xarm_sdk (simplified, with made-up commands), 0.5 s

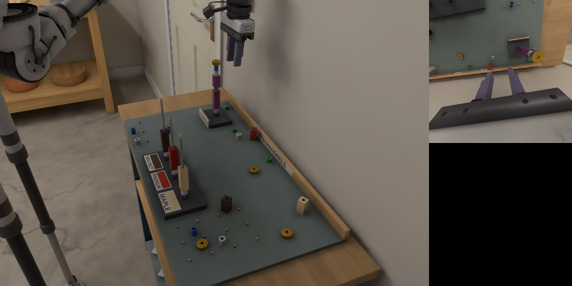R 784 -5 263, -8 -1 -100, -11 99 0, 32. Base. Camera 390 -927 685, 28 76 -58, 94 -34 0
arm.set_servo_cartesian([783.9, -5.1, 262.6, -179.9, -4.4, -174.0])
arm.set_gripper_position(251)
base.move(0.0, 0.0, 0.0)

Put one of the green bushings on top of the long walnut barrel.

arm.set_servo_cartesian([814.3, 98.1, 212.8, -180.2, -0.3, -172.9])
